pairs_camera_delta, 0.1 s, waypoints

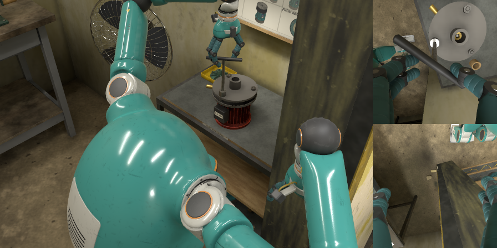R 239 199 856, 3 75 66, -53 -55 64, 126, tips 0 -75 146, 12 74 147, -12 74 147. L 128 -214 1309, 2 74 67, 90 -30 31, 44, tips 0 31 145, 12 -30 147, -12 -30 147. Base. Camera 1024, -3 -75 -66

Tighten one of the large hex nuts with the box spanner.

R: position x=+0 y=+0 z=+0 | L: position x=-3 y=+0 z=+0 rotation rx=+0.5 ry=+20.8 rz=+18.3 thumb thumb_x=+0 thumb_y=+0 thumb_z=+0 index index_x=+0 index_y=+0 index_z=+0 middle middle_x=+0 middle_y=+0 middle_z=+0 | base forward=+0 left=+1 turn_left=+0.0
